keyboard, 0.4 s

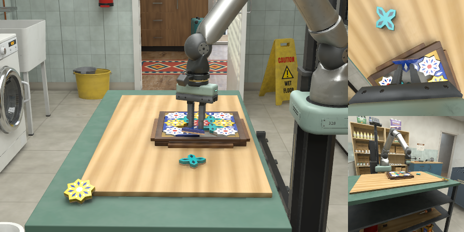R 61 456 1317, -2 100 -6, -91 1 42, 19. Camera 529, 0 31 95, 100 1 0

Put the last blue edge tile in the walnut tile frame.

> d42 f2 w20 k1 q16 j1 x19
